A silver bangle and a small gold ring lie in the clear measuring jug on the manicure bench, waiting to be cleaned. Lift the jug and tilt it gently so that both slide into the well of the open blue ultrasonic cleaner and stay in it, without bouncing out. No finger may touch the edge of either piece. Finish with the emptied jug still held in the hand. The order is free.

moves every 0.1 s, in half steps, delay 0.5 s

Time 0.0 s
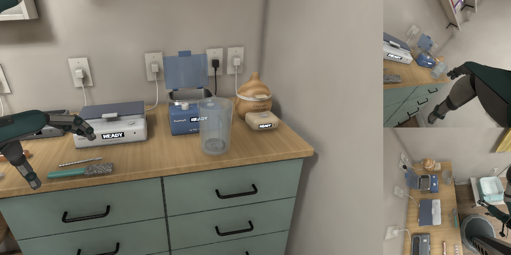C527 R440561343531588536564453560096t515488623i521606624m504606625e452465349

hold
Rt500499499i500502499
Rt500492497i500509496m500505498
Rt498485492i500513492m500514492
Rt499480487i500521486m500518487
Rt500484488i500517486m500517487
Rt500490491i500512490m500512491
Rt501494494m500506495
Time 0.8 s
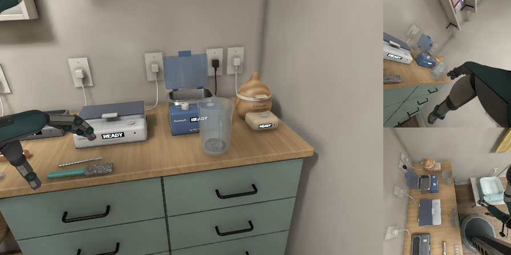C527 R440561343531588536564453560096t515488623i521606624m504606625e452465349

hold
hold
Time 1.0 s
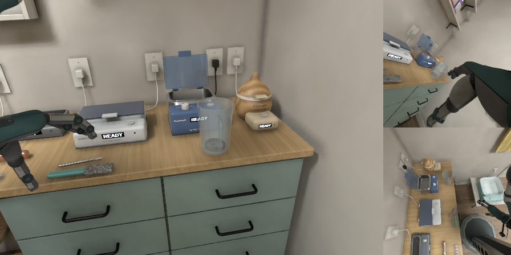C527 R440561343531588536564453560096t515481620i521612621m504612623e452465349

R505500504502502501500
R512498510503504505500
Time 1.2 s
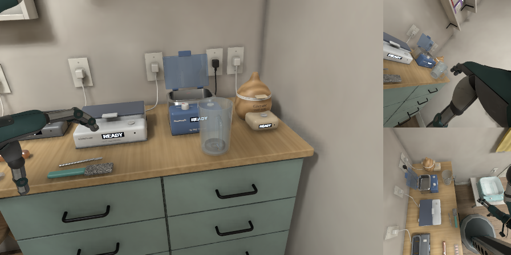C527 R440561343531588536564453560096t514469612i521625612m504624613e452464349

R528494526507506511500
R545490540508510515500
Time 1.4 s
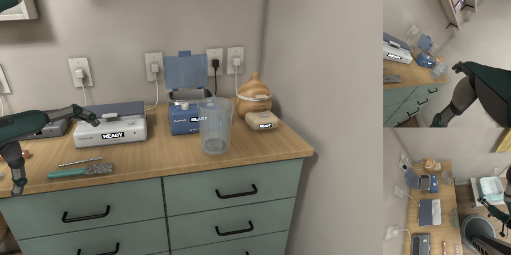C527 R440561343531588536564453560096t514464607i521629608m504630609e452464349

R563484556513514519500
R577480567515518523500
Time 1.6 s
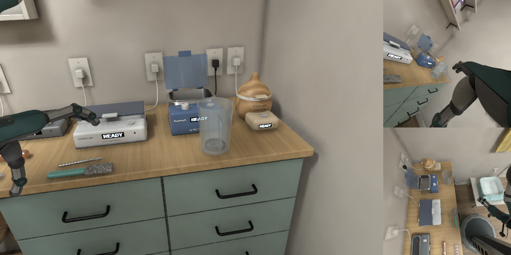C527 R440561343531588536564453560096t515463606i521630607m504630608e452464349

R587474576515518526500
R593470579516518524500
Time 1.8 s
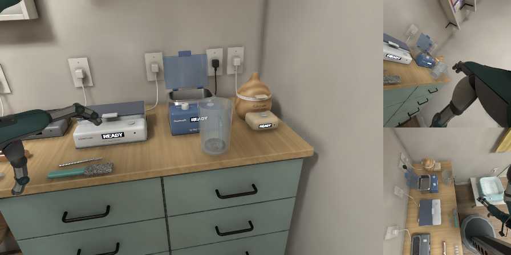C527 R441561344530588536566453559096t515463606i521630607m504630608e452463349

R594470577515518523500
R594472577513518522500
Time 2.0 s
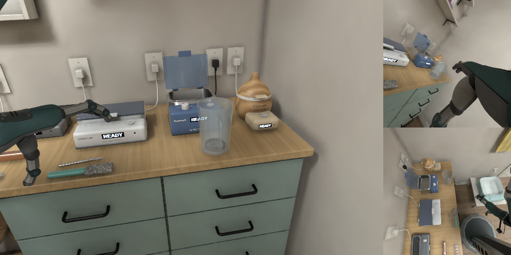C527 R444560347528588538569454556096t515463606i521630607m504630608e453457349

R597472577513516522500
R597472577513518522500
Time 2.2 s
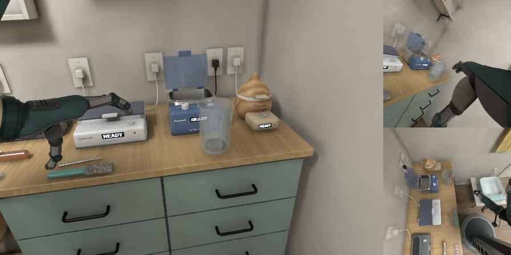C527 R451558354523588541575457550096t515463606i521630607m504630608e455448349

R596474576513518522500
R597478577513518522500
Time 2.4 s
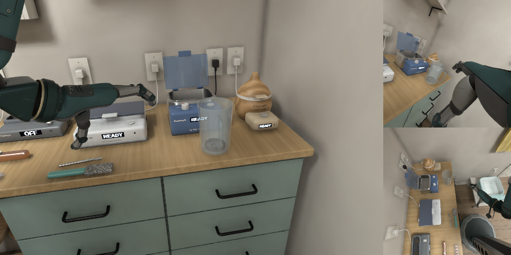C527 R461556363517588545582462542096t515463606i521630607m504630608e455437348

R594488574512516520500
R590496573512516520500
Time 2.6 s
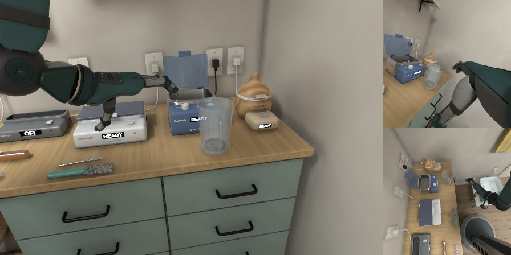C527 R473552374512586549589469533096t515463606i521630607m504630608e455430347

R574510565512516520500
R551522554509512518500
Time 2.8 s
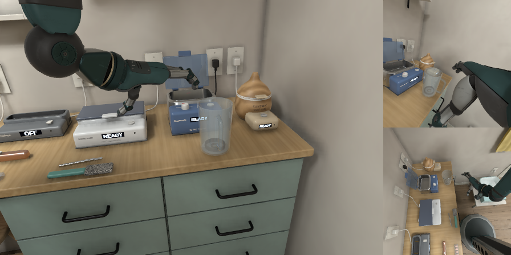C527 R483549383508584553593475526096t515463606i521630607m504630608e454425346

R531526537505508512500
R514524520502504507500
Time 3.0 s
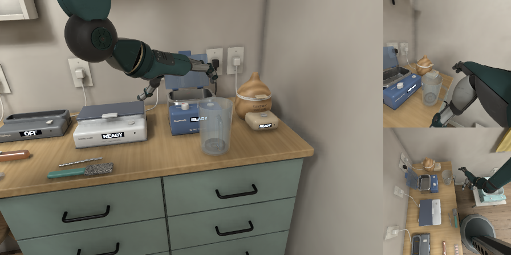C527 R493547391505582557597482518096t515463606i521630607m504630608e454423345

R505516507500502503500
R500508500
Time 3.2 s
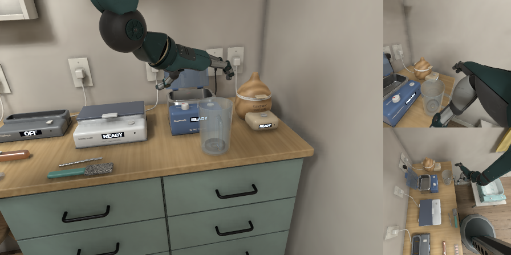C527 R502546400502580560599489512096t515463606i521630607m504630608e455425345

R500502497500500500500
hold
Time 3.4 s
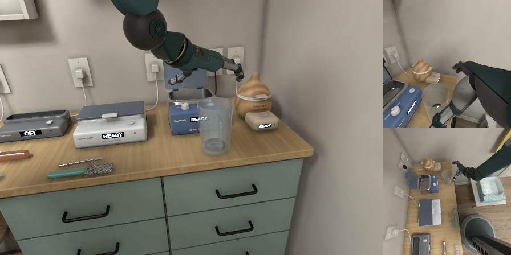C527 R508548407499578563600496507096t515463606i521630607m504630608e455429346

hold
hold
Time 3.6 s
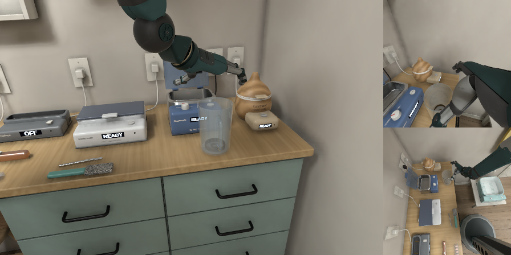C527 R510551410497577564600499505096t515463606i521630607m504630608e455432347

hold
hold
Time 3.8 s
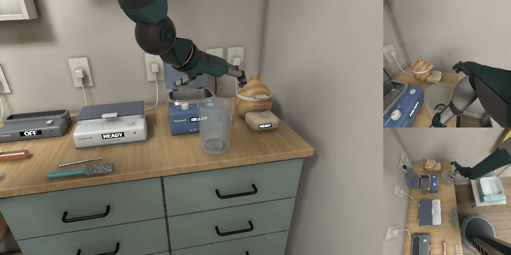C527 R510551410497577564600500505096t515463606i521630607m504630608e455433347

R500498500
Re498500499
hold
Re497500497
Re497500497
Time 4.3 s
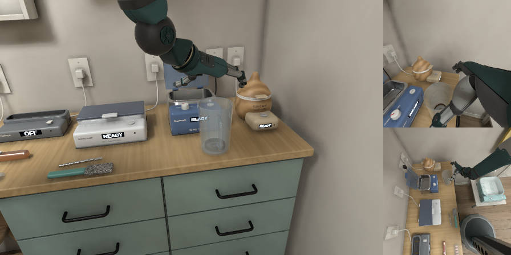C527 R510552410497577564600500505096t515463606i521630607m504630608e455433347

Re497502497
Re495500496
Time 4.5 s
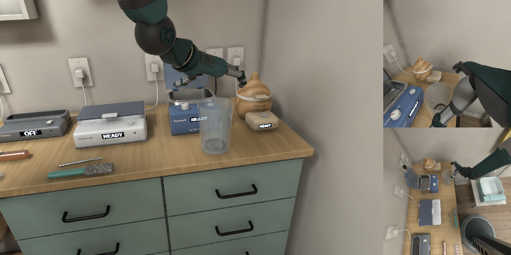C527 R510551410497577564600500505096t515463606i521630607m504630608e455433347

Re494502495
Re494502495
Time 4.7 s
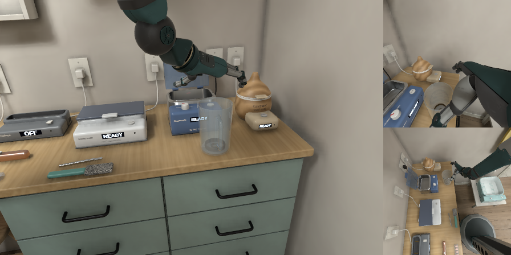C527 R510551410497577564600500505096t515463606i521630607m504630608e455433347

Re494502495
Re492504494
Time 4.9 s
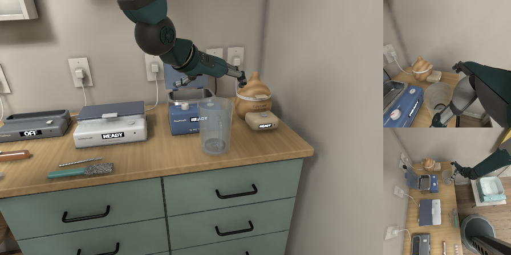C527 R510552410497577564600500505096t515463606i521630607m504630608e455434346

Re491504492
Re491504492
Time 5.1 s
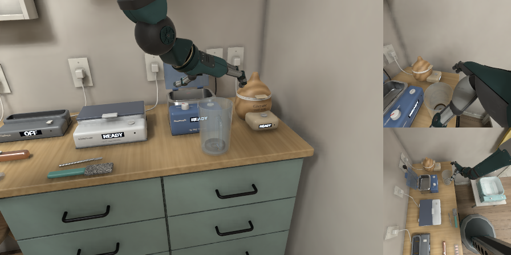C527 R510551410497577564600500505096t515463606i521630607m504630608e455434346

Re491504492
Re491506492
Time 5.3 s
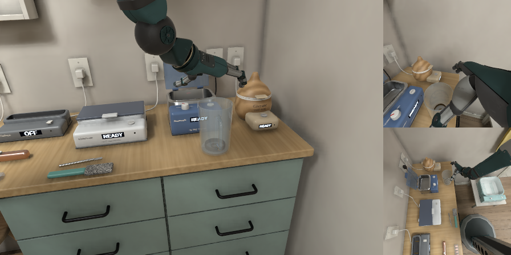C527 R510551410497577564600500505096t515463606i521630607m504630608e454434345

Re489506491
Re489508491
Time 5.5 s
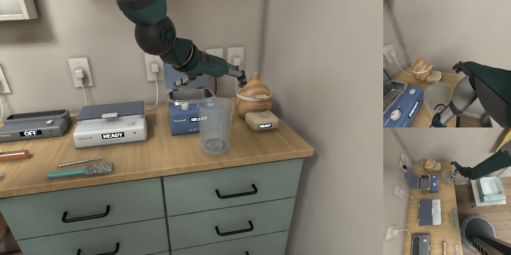C527 R510551410497577564600500505096t515463606i521630607m504630608e453435345

Re488508490
Re488508490
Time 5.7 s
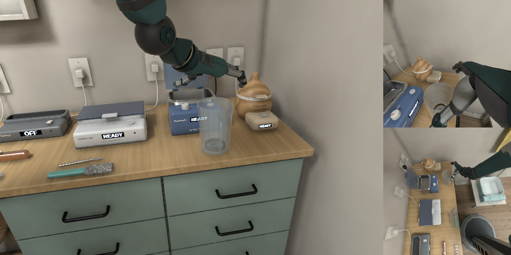C527 R510551410497577564600500505096t515463606i521630607m504630608e452435344

Re488508490
Re488510490
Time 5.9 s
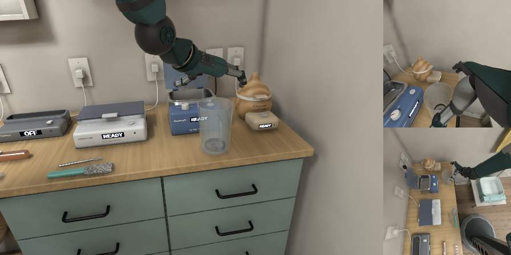C527 R510551410497577564600500505096t515463606i521630607m504630608e451436343

Re486510488
Re486512488
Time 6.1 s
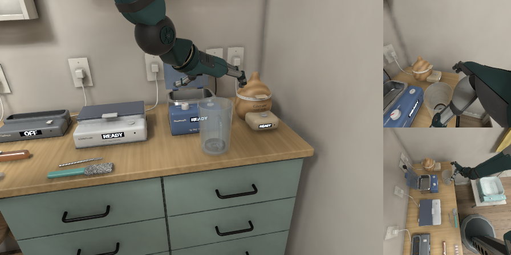C527 R510551410497577564600500505096t515463606i521630607m504630608e450437342

Re486512488
Re486512488
